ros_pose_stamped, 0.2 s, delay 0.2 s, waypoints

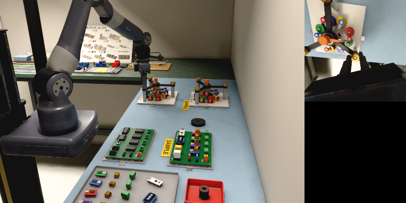R 334 371 94, 0 0 -100, 35 -94 0, 25. Base. Camera 570 -952 540, -14 92 -37, 99 14 -3
pose: {position: {x: 0.3340, y: 0.3709, z: 0.0945}, orientation: {x: 0.984, y: 0.176, z: 0.001, w: 0.001}}
gripper: {position: 0.0246}
base: {forward: 0.0000, left: 0.0000, turn_left: 0.000}

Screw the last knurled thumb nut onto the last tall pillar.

pose: {position: {x: 0.3344, y: 0.3710, z: 0.0967}, orientation: {x: 0.955, y: -0.297, z: 0.001, w: 0.001}}
gripper: {position: 0.0000}
base: {forward: 0.0001, left: -0.0002, turn_left: 0.000}
